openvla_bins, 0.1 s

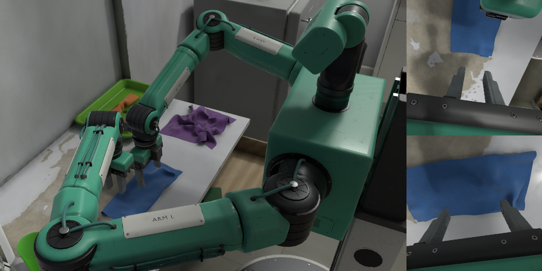R -166 116 1255, 1 78 63, 42 -57 70, 86. L -238 139 1108, -1 78 62, 91 26 -31, 31. Base. Camera 1692, 1 -78 -62

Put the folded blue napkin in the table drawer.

124 135 132 128 128 128 193 128 128 128 128 128 128 72 128 128 128
